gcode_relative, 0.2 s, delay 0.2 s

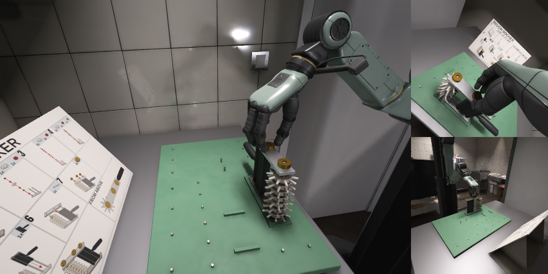R 482 70 191, 0 0 -100, 95 32 0, 28, tips 20 33 149, 31 80 150, 8 80 150, -13 49 80. Base. Camera 631 481 422, 2 -89 -46, -100 0 -4

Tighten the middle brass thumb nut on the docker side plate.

G91 G1 X0.0 Y0.0 Z0.0 A0.0 B0.0 C0.0 S20.6
M100 (thumb) -0.2 6.2 -0.1
M100 (index) 0.0 -4.2 0.1
M100 (middle) 0.0 -4.2 0.2
